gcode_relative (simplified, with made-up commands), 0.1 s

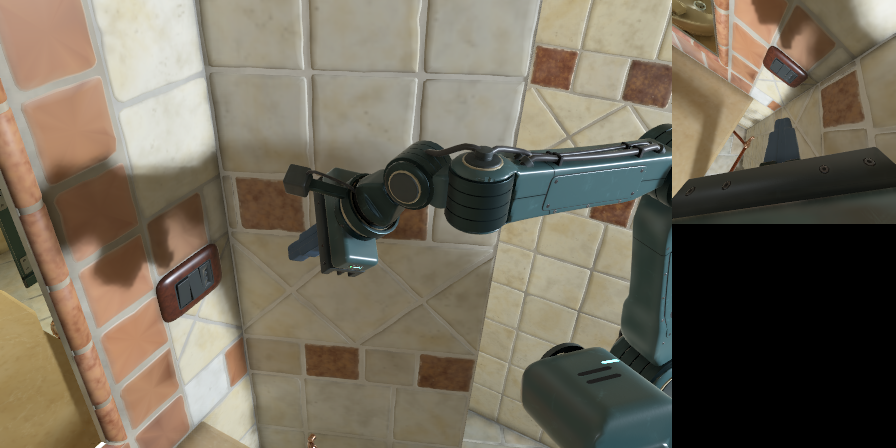R 419 282 1286, 71 -3 -71, 53 -64 55, 0. Camera 72 730 1704, 45 -70 -56, -84 -54 -1

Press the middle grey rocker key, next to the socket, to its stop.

G91 G1 X14.1 Y3.3 Z-6.4 A-0.6 B-3.8 C-1.2 S0.0
